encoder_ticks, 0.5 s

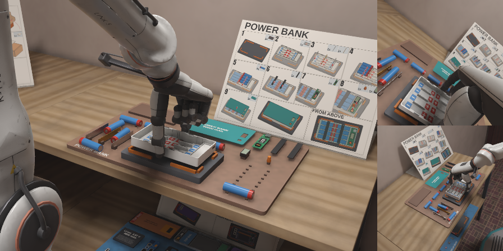R joints 6 -6 132 -13 20 5, 551 -43 62, 0 -1 -100, 99 -17 0, 60, tips 21 10 177, 22 119 178, 9 64 90, -14 60 80, -31 60 72. Torso joints 386. Camera -298 -366 527, 86 29 -43, 34 -94 4
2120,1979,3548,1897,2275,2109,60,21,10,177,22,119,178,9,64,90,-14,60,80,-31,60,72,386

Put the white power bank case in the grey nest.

2108,1992,3558,1817,2254,2205,46,23,22,177,22,107,178,9,65,89,-15,61,79,-31,60,72,386
